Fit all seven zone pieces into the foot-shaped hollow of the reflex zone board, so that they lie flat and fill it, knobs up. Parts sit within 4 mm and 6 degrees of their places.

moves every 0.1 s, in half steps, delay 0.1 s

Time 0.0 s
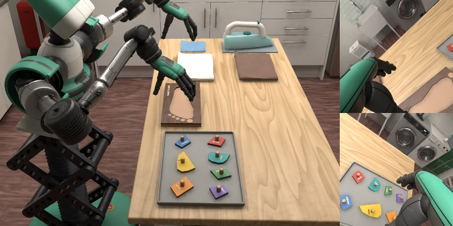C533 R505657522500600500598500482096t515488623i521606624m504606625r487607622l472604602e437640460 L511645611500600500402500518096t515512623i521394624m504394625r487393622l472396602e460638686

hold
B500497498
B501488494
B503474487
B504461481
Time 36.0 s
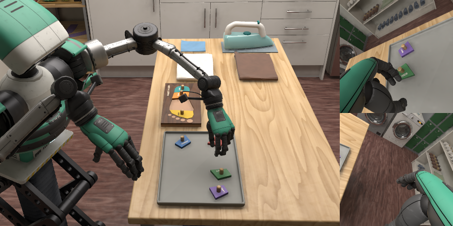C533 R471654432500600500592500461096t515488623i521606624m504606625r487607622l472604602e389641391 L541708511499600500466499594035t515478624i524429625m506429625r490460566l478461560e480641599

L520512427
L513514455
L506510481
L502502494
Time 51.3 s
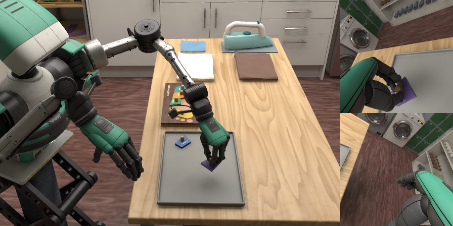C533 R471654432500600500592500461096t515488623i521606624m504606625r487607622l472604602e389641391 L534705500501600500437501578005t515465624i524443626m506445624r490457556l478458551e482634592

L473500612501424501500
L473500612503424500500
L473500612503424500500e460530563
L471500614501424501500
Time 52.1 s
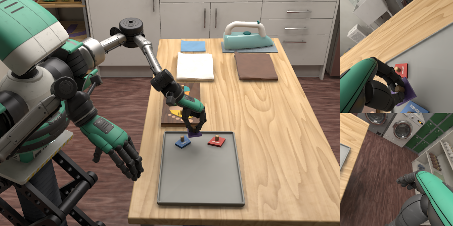C533 R471654432500600500592500461096t515488623i521606624m504606625r487607622l472604602e389641391 L522705544502600498401501485005t515465624i524443626m506445624r490457556l478458551e464643619

L473500615504424501500
L472500616504424501500
L472502616503424503500
L473500615503424503500
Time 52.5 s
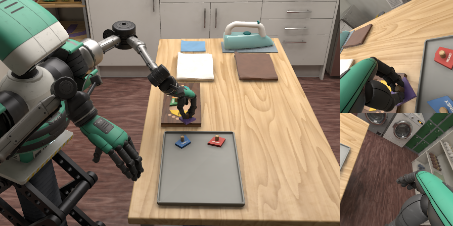C533 R471654432500600500592500461096t515488623i521606624m504606625r487607622l472604602e389641391 L517705567502600499422501437005t515465624i524443626m506445624r490457556l478458551e455648626

L473500615503422503500t504492498i498508497
L473502609503426503500
L476506599503434503500
L481512579503448503500
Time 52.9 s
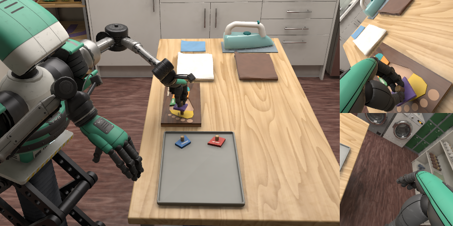C533 R471654432500600500592500461096t515488623i521606624m504606625r487607622l472604602e389641391 L511705589502600500463501407006t515465624i524443626m506445624r490457556l478458551e447652631

L486518555503464503500
L492522530500480503500
L497524513500490503500
L499520504
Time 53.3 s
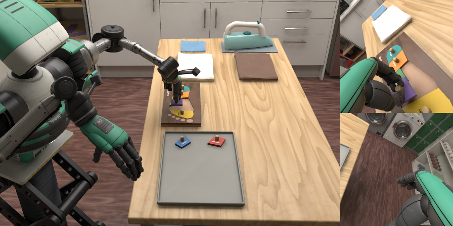C533 R471654432500600500592500461096t515488623i521606624m504606625r487607622l472604602e389641391 L508708601501600501490501401006t516465624i524443626m506445624r490457556l478458551e443654633

hold
hold
hold
L497502500500508500500
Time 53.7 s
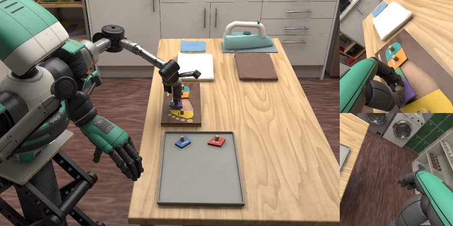C533 R471654432500600500592500461096t515488623i521606624m504606625r487607622l472604602e389641391 L508711601500600501491501400006t516465624i524443626m506445624r490457556l478458551e443654632

L496504499500514500500
L496506499499512501500
L499506499
L499508499
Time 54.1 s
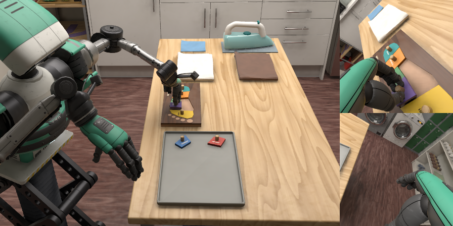C533 R471654432500600500592500461096t515488623i521606624m504606625r487607622l472604602e389641391 L507712601500600501484501401006t516465624i524443626m506445624r490457556l478458551e442654633

L500510500
L500508500
L497506500m500500501
L497504500
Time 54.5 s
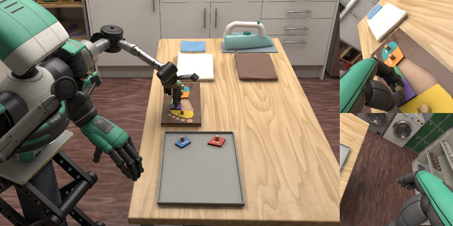C533 R471654432500600500592500461096t515488623i521606624m504606625r487607622l472604602e389641391 L507714601500600501485501401006t516465624i524443626m506445624r490457556l478458551e442654633

L496504502
L497504500
L497504500
L500502500
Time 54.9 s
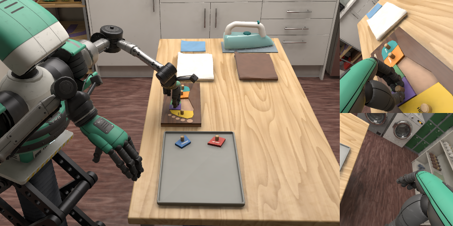C533 R471654432500600500592500461096t515488623i521606624m504606625r487607622l472604602e389641391 L506715601500600501485501401006t516465624i524443626m506445625r490457556l478458551e441654633

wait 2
L500502500t501496499i499504499
Lt500499500i500501500
Lt500501500i500499500m500499500
Lt500502500i500498500m500498500
Lt500502500i500498500m500497500
L500500500t501503500i500497500m500496500
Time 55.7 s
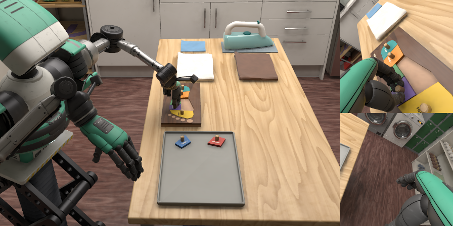C533 R471654432500600500592500461096t515488623i521606624m504606625r487607622l472604602e389641391 L507715601500600501485501401008t515466625i525442626m506444625r490457556l478458551e441654633

L500496500t500509500i500489500m500490501r500500503l500501503
L500492500t500515500i501484499m500487501r500501504
L500486500t500510499i499489499r500503505l501502505
L499480499t500503500i499496500r500502505l501501503
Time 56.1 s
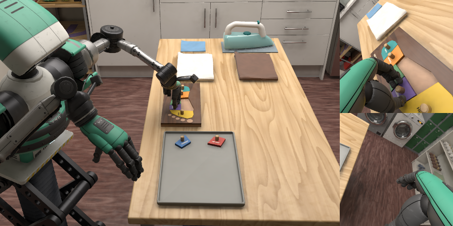C533 R471654432500600500592500461096t515488623i521606624m504606625r487607622l472604602e389641391 L507714601500600501485501401027t515475625i525432625m506434625r490458559l478459553e441654633

L501474487499502499500i499501501r500500504l500500503
L502470470500506500500i500502500r500499503l500500502
L506476439500512500500r500500502
L509484409500518500500l500500501
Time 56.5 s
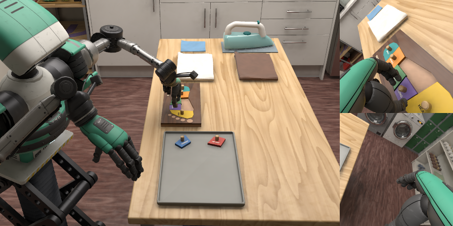C533 R471654432500600500592500461096t515488623i521606624m504606625r487607622l472604602e389641391 L507710599500600500483500401035t515478625i524428626m506429626r490459564l478460557e442654633

L513494383500522500500r500501501l500500501
L515496369500526500500
L513498362500526500500r500500501e600462423
L512500363500526500500l501501501e594464412
